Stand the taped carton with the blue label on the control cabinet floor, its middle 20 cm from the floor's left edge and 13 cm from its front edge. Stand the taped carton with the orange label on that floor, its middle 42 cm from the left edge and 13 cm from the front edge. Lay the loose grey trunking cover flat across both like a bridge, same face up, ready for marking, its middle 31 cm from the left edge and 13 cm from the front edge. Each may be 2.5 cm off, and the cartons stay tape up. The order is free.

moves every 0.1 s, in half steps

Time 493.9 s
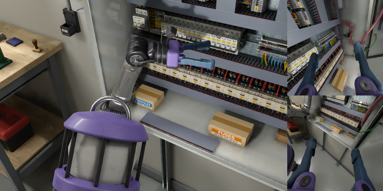C541 R564673322495524597600503504100e543722223 L542630445600507494494495400100e458701460

hold
L497504503502500506500
L494510507505502513500
L489518510508504521500
L484526514511504530500
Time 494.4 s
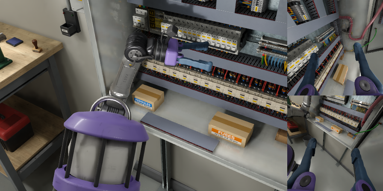C541 R564673322495524597600503504100e543722223 L540634447598519492492499400100e457698461

L483530517512504534500
L481530518511506536500
L481530518511506536500
L481530518513504536500
L481530518513504536500
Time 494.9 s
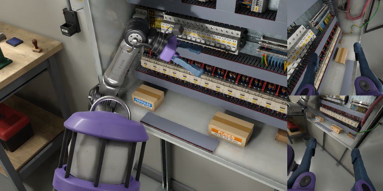C541 R564673322495524597600503504100e543722223 L535642452585551492487507401100e450685463

L479530518513504536500
L479530518513506536500
L480530520511506536500
L478530521511504536500
L478530521513504536500
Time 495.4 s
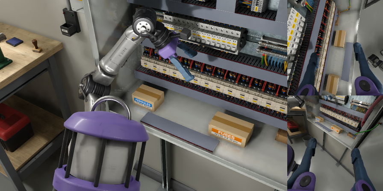C541 R564673322495524597600503504100e543722223 L529650458563578496478513403100e444671463

L478532521513504536500
L476532522513504536500
L474532522513506536500
L474532522513506536500
L475534524513504536500
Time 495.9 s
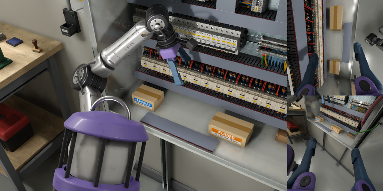C541 R564673322495524597600503504100e543722223 L522659464533594505469516406100e442659461

L473534525513504536500e494460489
L472536527512504534500e486452484
L472536527512504534500e486446480
L470538528513506536500e492444477
L468540529513506536500e495442476
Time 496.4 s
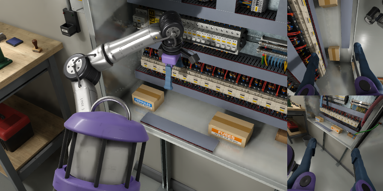C541 R564673322495524597600503504100e543722223 L514669472501599516459515410100e440646456

L467542531513504536500e499442475
L466544534513504536500e505442473
L463546537512506534500e510444471
L459550539512506534500e517446470
L455558544513504536500e525454476
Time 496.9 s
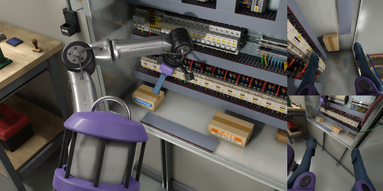C541 R564673322495524597600503504100e543722223 L503683482469591529450510414100e442631449

L452564550512504534500e526478490
L447570554512506532500
L445572554510506528500
L453564547508504523500
L466548536506502517500
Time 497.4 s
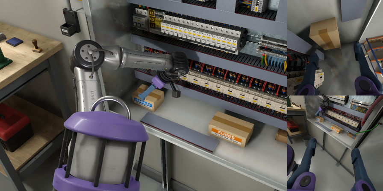C541 R564673322495524597600503504100e543722223 L490701496448577538445504417100e447631450

L480526520504500511500
L494510507
hold
hold
L500498500
hold
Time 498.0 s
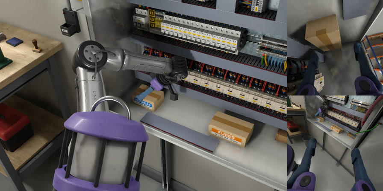C541 R564673322495524597600503504100e543722223 L488703497445574539445503417100e448632451

hold
L499504503
L497520516500502500500
L494538530
L486552533
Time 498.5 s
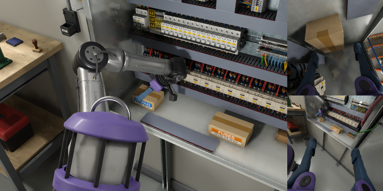C541 R564673322495524597600503504100e543722223 L488706500446574539444503417100e449634452

L481556528
L480548520
L486534514
L494518507
hold
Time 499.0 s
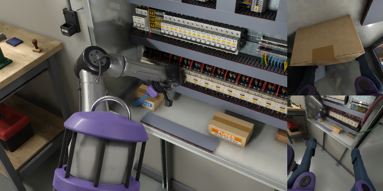C541 R564673322495524597600503504100e543722223 L484718506446574539444503417100e449640455

hold
L500500500500500500489
hold
hold
hold
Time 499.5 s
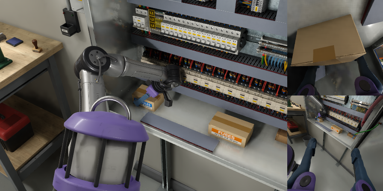C541 R564673322495524597600503504100e543722223 L484718506446574540444503417091e449640455

hold
hold
L499486496
L496474495
L496470495
L498476494
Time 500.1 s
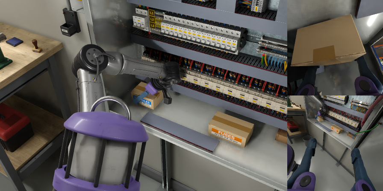C541 R564673322495524597600503504100e543722223 L483713505446574540444503417091e448637454

L499484496
hold
hold
hold
L519500487
L538502471
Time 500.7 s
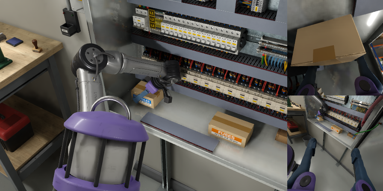C541 R564673322495524597600503504100e543722223 L484712503446574539444503417091e448636453

L557506458
L564508453
L547520466
L525532482
L508526493
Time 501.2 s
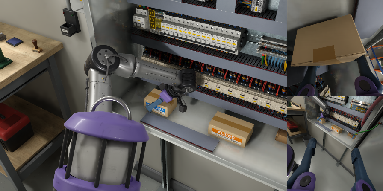C541 R564673322495524597600503504100e543722223 L497717494445574540444503417091e457640456

L501512497499500498509
hold
L500500500
L501502502
hold
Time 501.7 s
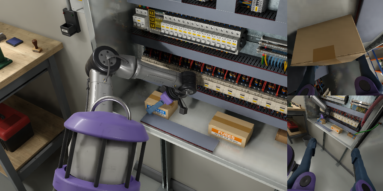C541 R564673322495524597600503504100e543722223 L497718494446574539444503417100e457641456

hold
hold
L499476496
L500452494
L511438483495500491500
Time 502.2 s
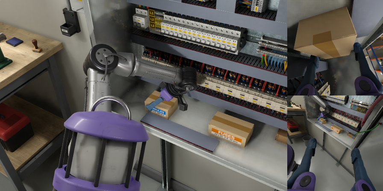C541 R564673322495524597600503504100e543722223 L497712493447575539444504417100e456638455

L526440473487500483500
L541462468483502476500
L551488466481502471500
L555500465480500469500
L556502462480500469500
